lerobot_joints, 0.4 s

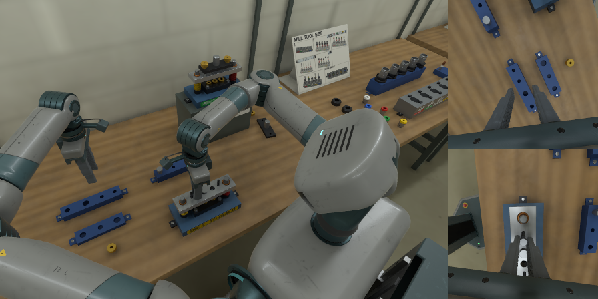R joints 91 17 -85 122 -87 95 -143, 438 -2 123, 0 0 -100, 93 -37 0, 15. L joints 99 35 -91 85 97 -94 -69, 680 219 178, 0 0 -100, -87 49 0, 41. Torso joints 694. Base. Camera 29 303 862, 48 -49 -72, -68 -73 5
{"right_j1.pos": 90.6, "right_j2.pos": 17.1, "right_j3.pos": -84.7, "right_j4.pos": 122.2, "right_j5.pos": -86.8, "right_j6.pos": 94.5, "right_j7.pos": -143.0, "right_grip.pos": 12, "left_j1.pos": 99.4, "left_j2.pos": 34.7, "left_j3.pos": -91.5, "left_j4.pos": 85.0, "left_j5.pos": 97.2, "left_j6.pos": -94.5, "left_j7.pos": -68.9, "left_grip.pos": 32, "t1.pos": 694.1, "forward.pos": 0.0, "left.pos": 0.0, "turn_left.pos": 0.0}

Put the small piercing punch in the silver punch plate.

{"right_j1.pos": 90.5, "right_j2.pos": 17.2, "right_j3.pos": -84.9, "right_j4.pos": 122.5, "right_j5.pos": -87.1, "right_j6.pos": 94.4, "right_j7.pos": -143.0, "right_grip.pos": 20, "left_j1.pos": 99.2, "left_j2.pos": 34.2, "left_j3.pos": -91.5, "left_j4.pos": 85.2, "left_j5.pos": 97.1, "left_j6.pos": -94.3, "left_j7.pos": -68.2, "left_grip.pos": 32, "t1.pos": 693.9, "forward.pos": 0.0, "left.pos": 0.0, "turn_left.pos": 0.0}
